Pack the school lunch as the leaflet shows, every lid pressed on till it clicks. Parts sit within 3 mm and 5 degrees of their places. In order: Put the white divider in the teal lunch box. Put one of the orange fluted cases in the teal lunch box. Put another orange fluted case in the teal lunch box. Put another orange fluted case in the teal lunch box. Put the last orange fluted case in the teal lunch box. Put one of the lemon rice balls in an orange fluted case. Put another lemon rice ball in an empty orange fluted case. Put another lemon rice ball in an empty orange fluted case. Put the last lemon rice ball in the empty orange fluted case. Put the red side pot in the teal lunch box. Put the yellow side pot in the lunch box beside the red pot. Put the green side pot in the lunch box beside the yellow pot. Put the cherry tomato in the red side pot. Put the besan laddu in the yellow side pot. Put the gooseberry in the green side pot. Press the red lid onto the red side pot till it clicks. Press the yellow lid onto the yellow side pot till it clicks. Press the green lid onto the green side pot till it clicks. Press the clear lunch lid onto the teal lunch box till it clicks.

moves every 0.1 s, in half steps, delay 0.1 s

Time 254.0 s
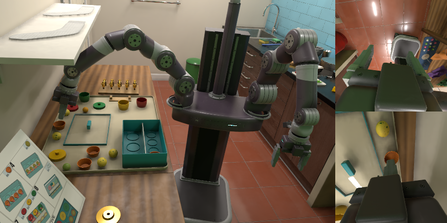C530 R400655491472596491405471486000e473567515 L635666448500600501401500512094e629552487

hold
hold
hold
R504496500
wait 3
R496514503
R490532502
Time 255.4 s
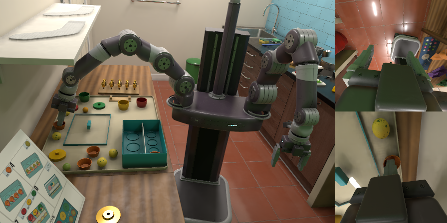C530 R397663490472596491405471486000e469573514 L635666448500600501401500512094e629552487

hold
R502498501
hold
R502498501498500499512
hold
hold
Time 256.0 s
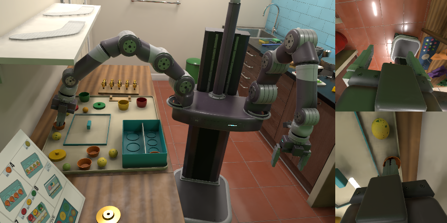C530 R397664490473596491405472486010e469574514 L635666448500600501401500512094e629552487

hold
R504492502
R506470501
R517448497
R548448489
R581460478
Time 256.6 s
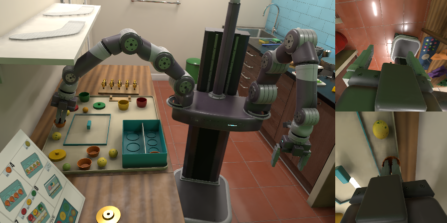C530 R399658490472596491405471486010e474568514 L635666448500600501401500512094e629552487

R600470472
R605472471
R606478469
R606480469
R608482470
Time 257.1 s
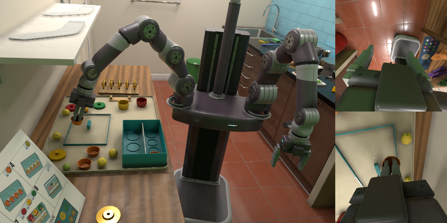C530 R425651482472595491405471486010e492554513 L635666448500600501401500512094e629552487

R608482470
R608484470
R608484470
R608484470
R606484469
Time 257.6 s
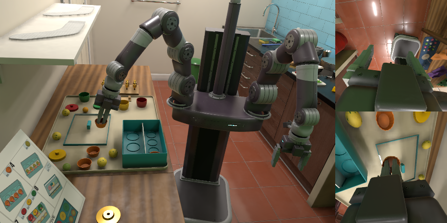C530 R449648476471595491405470486010e507548514 L635666448500600501401500512094e629552487

R608486470499498497500
R608488470
R608490470
R607494472
R602500472
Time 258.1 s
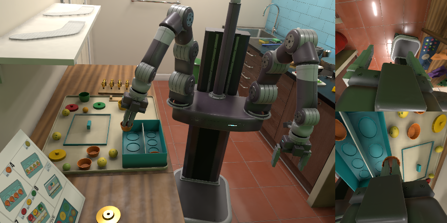C530 R479644467471595491406470486010e522545519 L635666448500600501401500512094e629552487

R597504473
R581504478
R565504482
R547504488
R530502493
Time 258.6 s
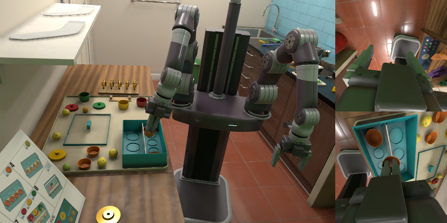C530 R498645462471595491406470486010e526545518 L635666448500600501401500512094e629552487

R515500497
hold
hold
hold
hold
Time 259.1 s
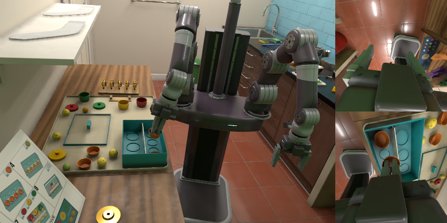C530 R502645461472596491405471485010e527545517 L635666448500600501401500512094e629552487

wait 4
R499500502
hold
hold
hold
R499522502
R500546500
R500560500
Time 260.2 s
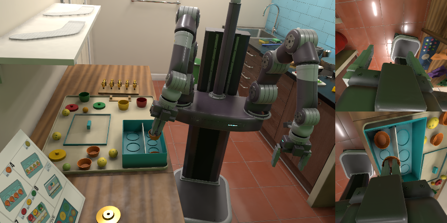C530 R502648461472596491405471485010e527545516 L635666448500600501401500512094e629552487

R502560501
R501552503
R501542503498500499500
R501530503
R501520503
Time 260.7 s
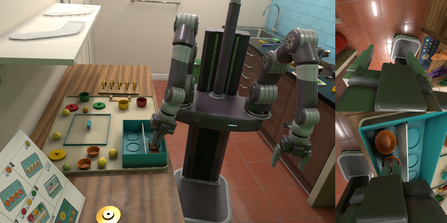C530 R502662460472596491405471486010e525550506 L635666447500600501401500512094e629552487

hold
hold
R499502502500500500495
R499502502500500500495
hold
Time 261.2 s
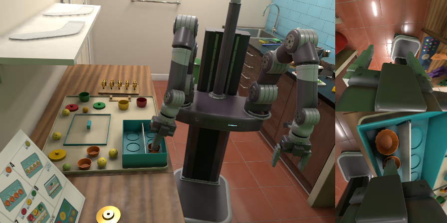C530 R502664460472596490405471486000e525552504 L635666448500600501401500512094e629552487

hold
R501492503
R507472504
R509450505
R489440495501496498500
R460444482502494496500
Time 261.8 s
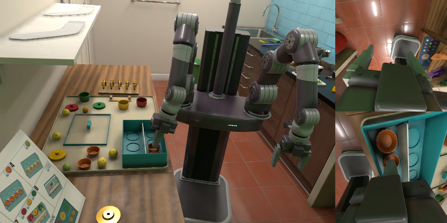C530 R503657461472596490405471485000e526548510 L635666447500600501401500512094e629552487

R430460466501492494500
R411474459501490494500
R403484457500488496500
R401488456500488496500
R401492456502488496500
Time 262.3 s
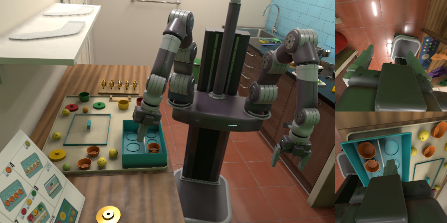C530 R486649452479597489405477478000e518548506 L635666447500600501401500512094e629552487

R401498456502488496500
R403506457500488496500
R406512456500488496500
R409518458499490497500
R417520464499490497500
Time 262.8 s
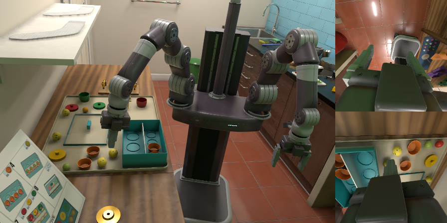C530 R461650440486598489407483467000e503557495 L635666447500600501401500512094e629552487

R430520471499492497500
R445516476499494497500
R462510483500496500500
R479506489500496500500
R489502495
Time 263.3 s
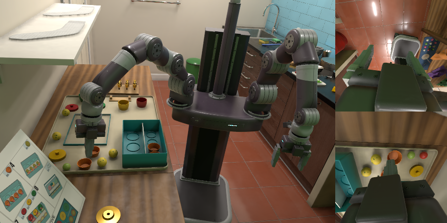C530 R445654432490599488409486461000e491569487 L635666448500600501401500512094e629552487

hold
hold
hold
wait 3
R504498502
hold
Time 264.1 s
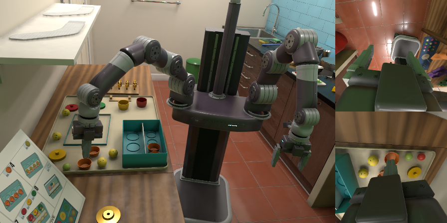C530 R443655431490599488409486460000e489570486 L635666448500600501401500512094e629552487

hold
hold
R496514503
R494532504
R492538503
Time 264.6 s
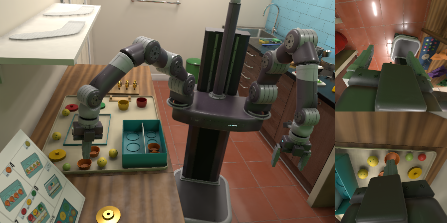C530 R443657431490599488409486460000e489571486 L635666448500600501401500512094e629552487

R496534500
R498524499
R500516500
R500506500
hold
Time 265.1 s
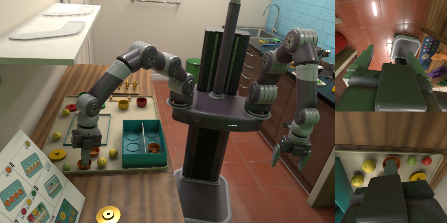C530 R442664431490599488409486460000e487575484 L635666448500600501401500512094e629552487

hold
hold
R502498501499502502511
hold
R502496501500500500500
hold
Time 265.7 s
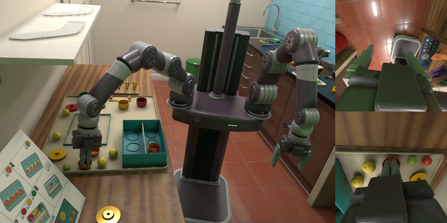C530 R442664431490599488409486461008e487575484 L635666448500600501401500512094e629552487

R503482504
R504458505
R520436515500502500500
R543432531500506500500
R565440549500508500500
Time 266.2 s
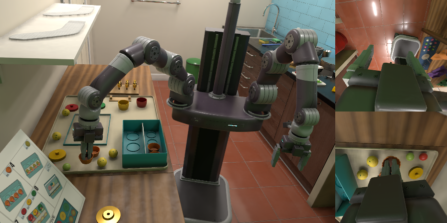C530 R446654434489599488409486462008e492567488 L635666448500600501401500512094e629552487

R579454561500510500500
R586466564501510498500
R590470566501512498500
R590474566501512498500
R590480566501512498500
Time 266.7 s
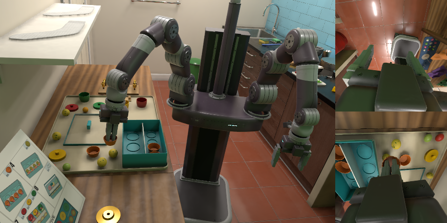C530 R465645448488599488406485470008e505554500 L635666448500600501401500512094e629552487

R589490568503510499500
R591498569501510498500
R590502566502512496500
R584504563502512496500
R575504556501510498500
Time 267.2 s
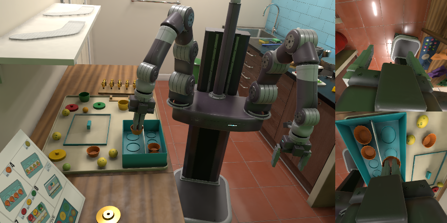C530 R489644466487599490403485481008e522544519 L635666448500600501401500512094e629552487

R561504547501506498500
R547502535501506498500e518488527 Le499500502
R533502524e511492517
R520502515e506498510
Re503502504
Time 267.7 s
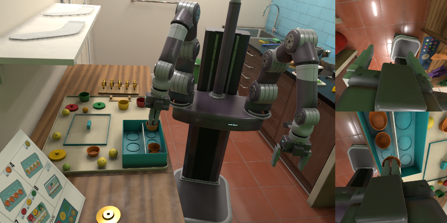C530 R500645474486599490402485485008e527542527 L635666448500600501401500512094e629553487

hold
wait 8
R499500502
hold
hold
hold
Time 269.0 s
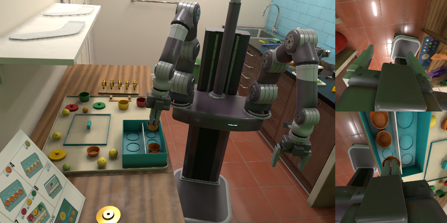C530 R500645475487599491402485485009e527542527 L635666448500600501401500512094e629553487

R502520501
R504544500
R503560499
R503562499
R502554501
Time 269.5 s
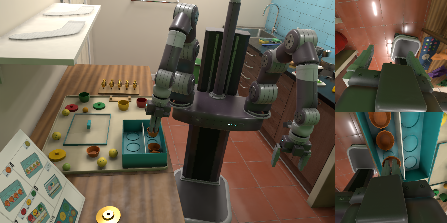C530 R501657474487599491402485485009e524545518 L635666448500600501401500512094e629553487

R501540503
R501528503
R501520503
hold
hold
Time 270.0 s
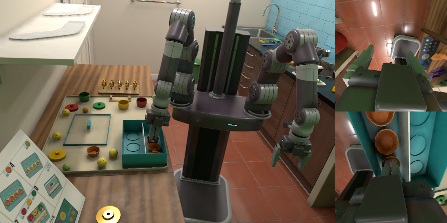C530 R501664474487599491402485485008e521547512 L635666448500600501401500512094e629553487

hold
R500500500500500500495
hold
hold
R499498502
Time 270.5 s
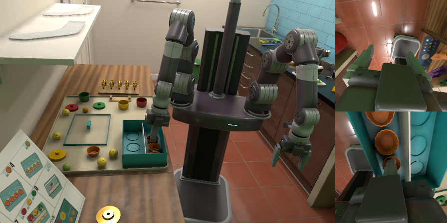C530 R501664474487599491402485485000e521548512 L635666448500600501401500512094e629553487

R501482503
R506456505
R491434500
R462428487501500498500
R429442472
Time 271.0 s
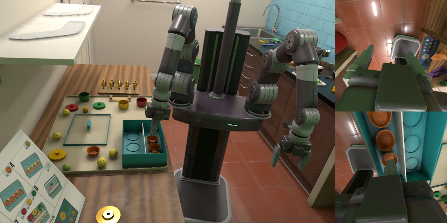C530 R498653473487599491402486485000e524544520 L636666448500600501401500512094e629553487

R407466462502500496500
R396482458502500496500
R392490456504500497500
R394496457503502499500
R394504457501502498500
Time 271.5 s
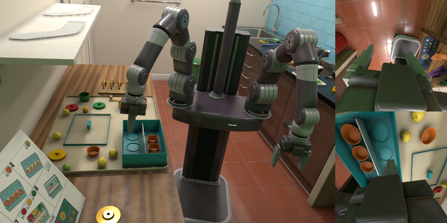C530 R473647462491599493402490485000e511548509 L635666448500600501401500512094e629553487

R398514459501500498500
R403526461
R416530466500500500500
R430526473500500500500
R449520481
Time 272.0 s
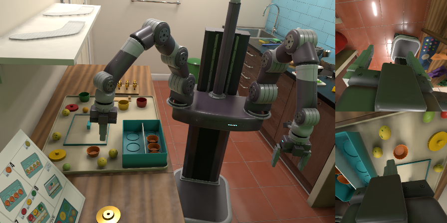C530 R450653452494600494401493485000e494559498 L635666447500600501401500512094e629553487

R466514487
R479508494
hold
hold
R502498501500500500500
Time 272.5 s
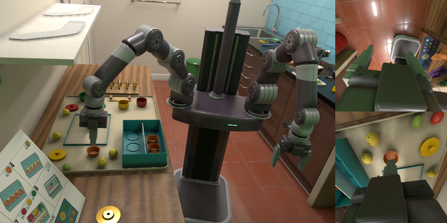C530 R445655450494600494401493485000e491563495 L635666448500600501401500512094e629553487

hold
hold
hold
R502516501
R500532500
R500538500
